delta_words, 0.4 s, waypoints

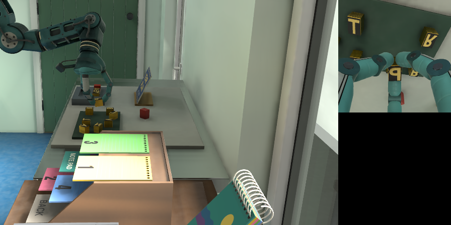R -227 426 1335, 10 99 4, 22 -6 97, 19, tips 0 -10 152, 9 5 153, -28 16 152. Camera 517, 2 33 95, 100 -5 0

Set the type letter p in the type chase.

R right 12 up 6 away 29 tipaway 11 cw 22 tipright 17 close 14t500504498i495497497m515491494
